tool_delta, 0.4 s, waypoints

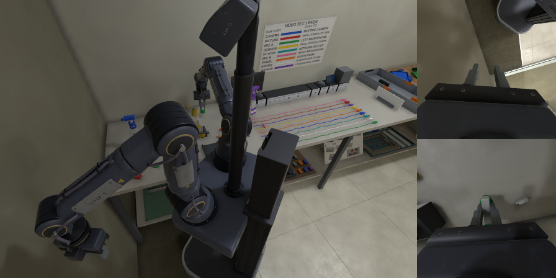R -70 880 1270, 0 100 0, -99 0 -12, 16. L -340 649 222, 0 100 0, 100 0 -9, 36. Base. Camera 970, -2 69 73, 100 3 0

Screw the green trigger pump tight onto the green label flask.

R556590418500501449492 L500500500500500500500 B500500500
